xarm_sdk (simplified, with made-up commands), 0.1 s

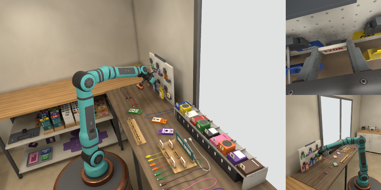R 767 268 926, 66 -2 -75, -3 -100 1, 45. Camera 97 -1264 1759, 28 83 -48, 92 -37 -11
arm.set_servo_cartesian([766.8, 267.8, 925.7, 179.6, -41.3, -1.3])
arm.set_gripper_position(349)

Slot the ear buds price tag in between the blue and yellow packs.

arm.set_servo_cartesian([769.3, 266.5, 924.9, 179.7, -41.4, -1.5])
arm.set_gripper_position(304)
